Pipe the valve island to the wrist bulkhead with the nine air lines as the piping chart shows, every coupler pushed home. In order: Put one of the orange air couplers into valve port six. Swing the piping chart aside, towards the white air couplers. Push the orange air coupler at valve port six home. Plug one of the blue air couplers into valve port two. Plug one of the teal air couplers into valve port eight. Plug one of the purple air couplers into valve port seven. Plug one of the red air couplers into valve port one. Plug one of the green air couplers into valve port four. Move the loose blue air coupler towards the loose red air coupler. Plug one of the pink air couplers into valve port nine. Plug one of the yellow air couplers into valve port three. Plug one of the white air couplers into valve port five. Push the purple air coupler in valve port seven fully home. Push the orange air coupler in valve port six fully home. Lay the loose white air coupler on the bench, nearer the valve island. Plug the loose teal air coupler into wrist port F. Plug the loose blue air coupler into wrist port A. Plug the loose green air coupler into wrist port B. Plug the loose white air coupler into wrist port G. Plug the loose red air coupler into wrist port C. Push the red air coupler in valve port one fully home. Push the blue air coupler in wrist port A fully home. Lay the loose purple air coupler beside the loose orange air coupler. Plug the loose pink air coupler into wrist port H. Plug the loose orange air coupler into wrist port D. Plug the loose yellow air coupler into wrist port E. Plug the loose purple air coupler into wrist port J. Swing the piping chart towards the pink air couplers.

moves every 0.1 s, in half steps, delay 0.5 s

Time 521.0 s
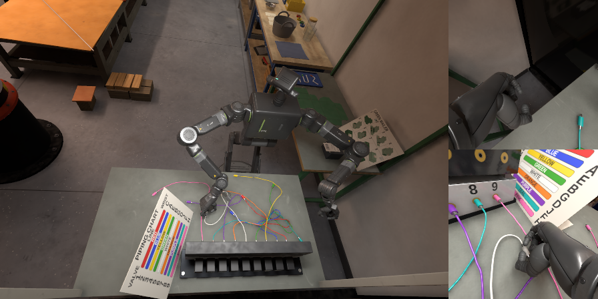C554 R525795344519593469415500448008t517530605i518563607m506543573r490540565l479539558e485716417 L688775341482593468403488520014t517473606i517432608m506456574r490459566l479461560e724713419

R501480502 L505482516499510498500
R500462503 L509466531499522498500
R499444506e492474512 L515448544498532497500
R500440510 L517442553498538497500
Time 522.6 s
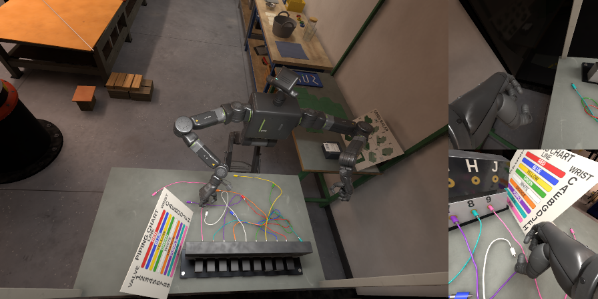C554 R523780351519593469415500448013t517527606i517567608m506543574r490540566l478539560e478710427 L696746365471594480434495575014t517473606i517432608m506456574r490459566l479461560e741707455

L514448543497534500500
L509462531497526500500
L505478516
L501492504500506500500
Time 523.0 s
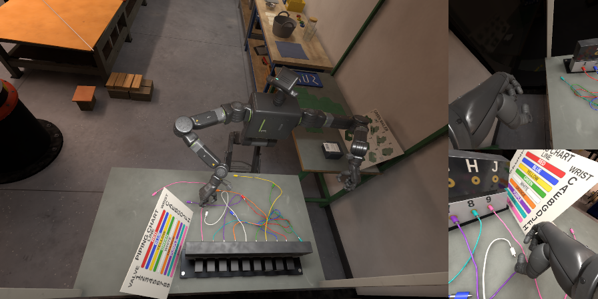C554 R523780351519593469415500448013t517527606i517567608m506543574r490540566l478539560e478710427 L699734376467593486457498590014t517473606i517432608m506456574r490459566l479461560e743709470

hold
hold
hold
L500498500
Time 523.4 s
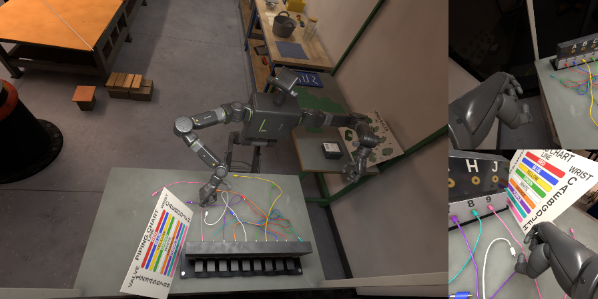C554 R523780351519593469415500448013t517527606i517567608m506543574r490540566l478539560e478710426 L702725385465593491477501597014t517473606i517432608m506456574r490459566l479461560e743711479

hold
R498500497 L499498498
hold
hold
R500500500
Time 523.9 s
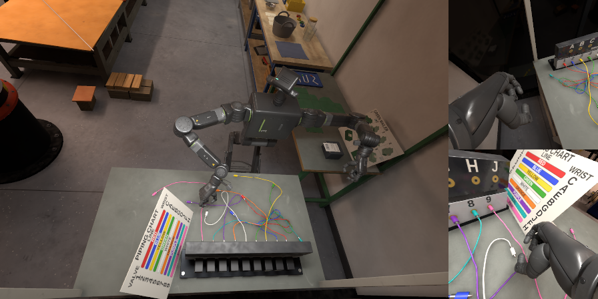C554 R523780351519593469415500448013t517527606i517567608m506543574r490540566l478539560e478710426 L702724385465593492478500598014t517473606i517432608m506456574r490459566l479461560e743711479

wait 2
B500500503
B498501511
B496501524
B494502537
R500498503 B492503548
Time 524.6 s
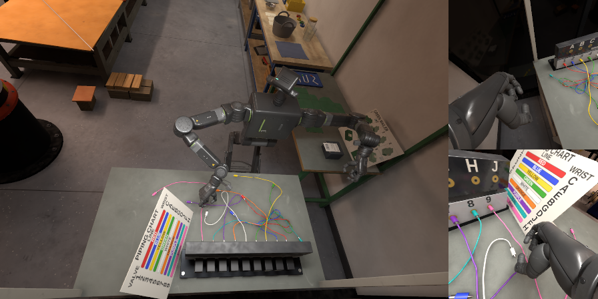C554 R523781351519593469415500448013t517527606i517567608m506543574r490540566l478539560e478710426 L702724385465593492478500598014t517473606i517432608m506456574r490459566l479461560e743711479

B491504558
B489503567
B488503573
B487504577
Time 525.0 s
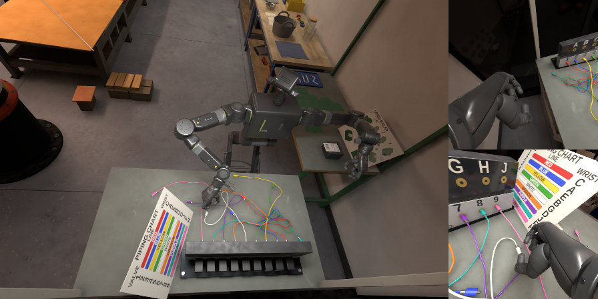C554 R529781348520593470417500444013t517527606i517567608m506543574r490540566l478539560e480710423 L706724390465593490474500596014t517473606i517432608m506456574r490459566l479461560e743711484

B488504579
B487504580
B488504576
B489504570
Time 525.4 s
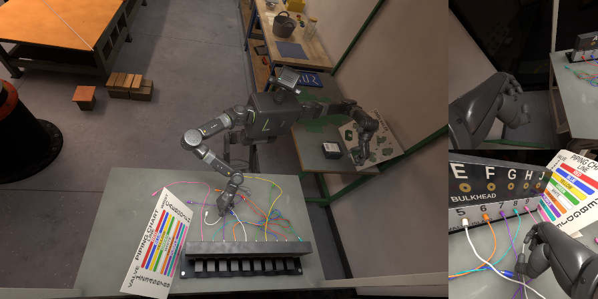C554 R553781341525593474428500430013t517527606i517567608m506543574r490540566l478539560e491710407 L720725413468593484457500590014t517473606i517432608m506456574r490459566l479461560e740711510

B490503565
B491503557
B492503547
B494502534
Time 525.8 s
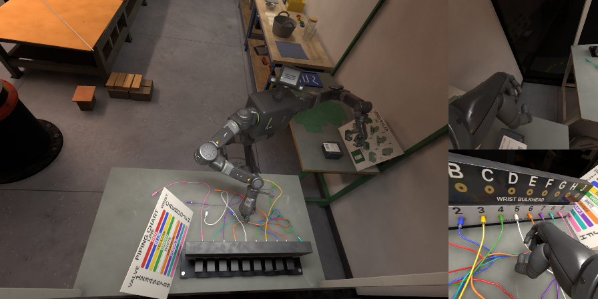C554 R586781338530593481446500416013t517527606i517567608m506543574r490540566l478539560e510710388 L732724447472593477437500578014t517473606i517432608m506456574r490459566l479461560e729711546

B496501522
hold
hold
hold
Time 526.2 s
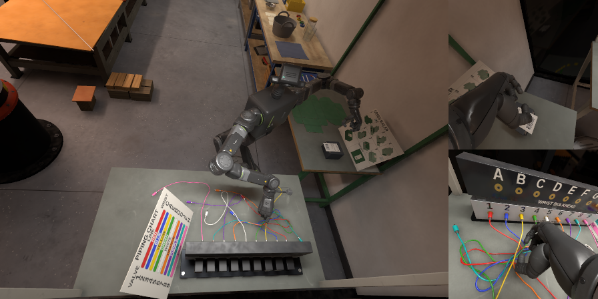C554 R611781341533593486462500407013t517527606i517567608m506543574r490540566l478539560e529710376 L736724475477593472424501565014t517473606i517432608m506456574r490459566l479461560e714711572

hold
hold
hold
R522498488500510500500
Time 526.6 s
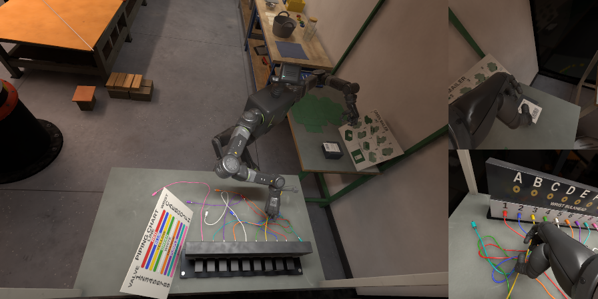C554 R619781343534593488467500405013t517527606i517567608m506543574r490540566l478539560e537710373 L735724483478593471421501561014t517473606i517432608m506456574r490459566l479461560e707711582

R546498473500520500500
R575498459500530500500
R587498454500534500500e620502476
R593496452500538500500e634500482
